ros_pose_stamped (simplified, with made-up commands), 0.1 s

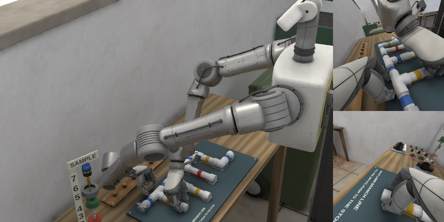R 403 212 31, -36 5 -93, 14 99 0, 16, tips 15 28 134, 17 72 136, 7 48 68, -11 46 60. L 561 185 31, -40 5 -92, 14 99 0, 16, tips 15 -28 134, 16 -74 136, 7 -46 80, -11 -43 71. Base. Camera -135 1336 1245, 40 -75 -52, -89 -45 -4
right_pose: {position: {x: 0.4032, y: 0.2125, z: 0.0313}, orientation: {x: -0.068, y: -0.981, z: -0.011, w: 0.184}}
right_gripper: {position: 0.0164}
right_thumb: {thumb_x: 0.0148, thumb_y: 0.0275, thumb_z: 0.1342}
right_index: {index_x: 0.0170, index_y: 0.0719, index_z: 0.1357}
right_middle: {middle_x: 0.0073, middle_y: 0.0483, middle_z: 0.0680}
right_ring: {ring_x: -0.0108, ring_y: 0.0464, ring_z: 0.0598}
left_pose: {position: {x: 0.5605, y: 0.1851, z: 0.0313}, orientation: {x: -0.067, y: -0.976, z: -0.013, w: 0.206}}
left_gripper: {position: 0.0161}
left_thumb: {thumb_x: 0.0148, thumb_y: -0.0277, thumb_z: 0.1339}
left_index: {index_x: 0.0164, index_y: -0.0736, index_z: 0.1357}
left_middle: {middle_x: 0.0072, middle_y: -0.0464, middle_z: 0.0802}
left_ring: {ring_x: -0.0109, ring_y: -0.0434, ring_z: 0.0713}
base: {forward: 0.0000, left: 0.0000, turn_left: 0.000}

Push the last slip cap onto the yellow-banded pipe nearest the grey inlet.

right_pose: {position: {x: 0.4036, y: 0.2119, z: 0.0303}, orientation: {x: -0.068, y: -0.981, z: -0.011, w: 0.182}}
right_gripper: {position: 0.0010}
right_thumb: {thumb_x: 0.0148, thumb_y: 0.0426, thumb_z: 0.1301}
right_index: {index_x: 0.0182, index_y: 0.0555, index_z: 0.1308}
right_ring: {ring_x: -0.0108, ring_y: 0.0464, ring_z: 0.0597}
left_pose: {position: {x: 0.5606, y: 0.1852, z: 0.0313}, orientation: {x: -0.067, y: -0.976, z: -0.013, w: 0.206}}
left_gripper: {position: 0.0160}
left_thumb: {thumb_x: 0.0151, thumb_y: -0.0279, thumb_z: 0.1347}
left_index: {index_x: 0.0163, index_y: -0.0734, index_z: 0.1357}
left_middle: {middle_x: 0.0071, middle_y: -0.0461, middle_z: 0.0801}
left_ring: {ring_x: -0.0109, ring_y: -0.0434, ring_z: 0.0718}
base: {forward: 0.0000, left: -0.0001, turn_left: 0.000}
